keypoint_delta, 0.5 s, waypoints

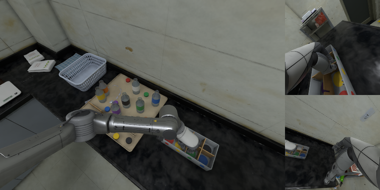R 275 264 -77, 0 100 0, 81 0 58, 104, tips 9 -10 133, 25 112 135, 7 113 135, -11 113 131. L 197 671 163, 11 99 -6, -82 12 55, 0, tips 17 -42 134, 18 -59 135, 7 -48 68, -11 -47 60. Base. Camera 1470, -2 80 60, 100 3 0

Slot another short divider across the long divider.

R500500500 L500498500490501507510499493t498513500i498487500m500500505r500503507 B500499500
